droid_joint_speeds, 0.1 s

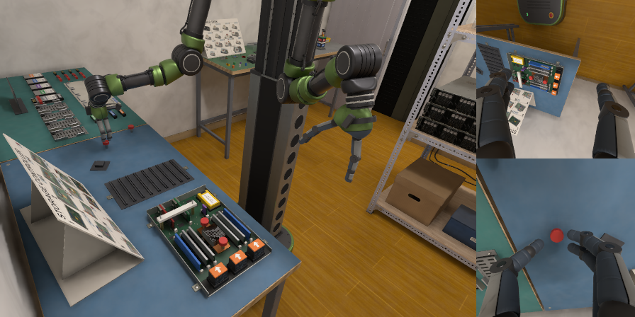R joints 17 9 74 -40 -80 -91, 483 -415 64, 0 0 -100, 17 98 0, 36, tips 0 -27 145, 12 26 147, -12 26 147. L joints 57 -14 141 -5 -101 -146, 258 433 304, 18 -26 -95, 4 97 -25, 126, tips 0 75 146, 12 -74 147, -12 -74 146. Torso joints 827. Base. Camera 872 681 702, -62 -55 -57, -70 71 7

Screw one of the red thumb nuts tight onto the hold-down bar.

[0.00, 0.03, -0.11, -0.01, 0.06, 0.05, 0.72, 0.000, 0.000, 0.000, 0.000, 0.000, 0.000, 0.000, 0.000, 0.000, 0.00, 0.00, 0.00, 0.00, 0.00, 0.00, 0.00, 0.000, 0.000, 0.000, 0.000, 0.000, 0.000, 0.000, 0.000, 0.000, 0.000, 0.000, 0.000, 0.00]
